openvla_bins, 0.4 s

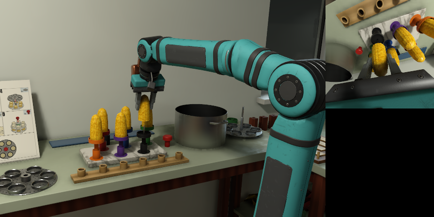R -67 -9 1290, -15 83 54, -93 6 -37, 41. Camera 505, 3 -97 -24

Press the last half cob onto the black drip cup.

128 129 129 128 128 128 68
